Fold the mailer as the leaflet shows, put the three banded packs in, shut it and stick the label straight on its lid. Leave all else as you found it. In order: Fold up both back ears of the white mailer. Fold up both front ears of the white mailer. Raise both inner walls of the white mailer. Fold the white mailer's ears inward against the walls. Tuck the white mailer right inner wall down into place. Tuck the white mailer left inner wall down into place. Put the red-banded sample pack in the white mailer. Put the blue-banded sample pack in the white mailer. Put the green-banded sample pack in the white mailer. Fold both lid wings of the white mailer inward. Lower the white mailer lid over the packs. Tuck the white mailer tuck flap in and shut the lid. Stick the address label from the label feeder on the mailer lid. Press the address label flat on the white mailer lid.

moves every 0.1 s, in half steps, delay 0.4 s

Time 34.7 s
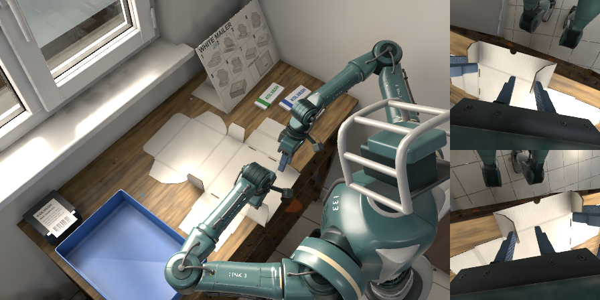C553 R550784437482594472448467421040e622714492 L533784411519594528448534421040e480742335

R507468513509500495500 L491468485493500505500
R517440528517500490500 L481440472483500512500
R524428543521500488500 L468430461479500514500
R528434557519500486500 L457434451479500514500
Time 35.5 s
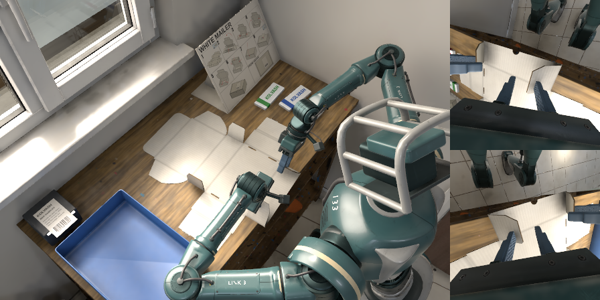C553 R550783439478592467450460423040e627716493 L532783410522592533450539423040e479743329

R495506568511500491500 L436506480487500509500
R492512563511500491516 L437510484489500507518
R490512563513500491500 L437512484489500507500
R488512561513500493515 L439514484489500507515
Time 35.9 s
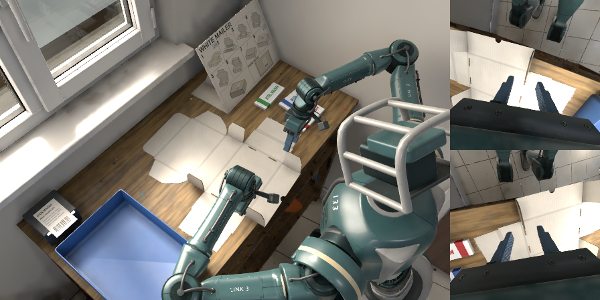C553 R555774455486597480447476419052e634712492 L519774399513597520447524419050e480734321

R488518563511500495500 L439518486489500507500
R490528563509502495504 L437528486491500507504
R491550565507502495500e482512502 L437550484493500505500
R494564560506500497500 L441564482494500503500
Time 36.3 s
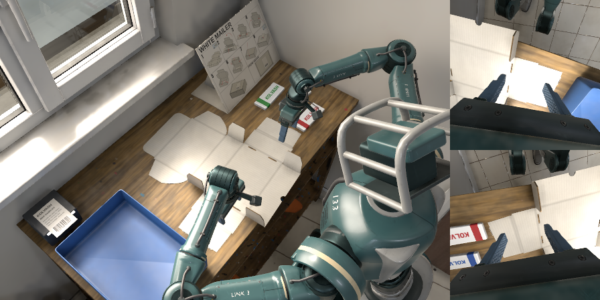C553 R554776467492599487446484417077e631712492 L507775395509599513446516418077e480734317

R496546540 L463546488
R499518514 L486518497
hold
hold
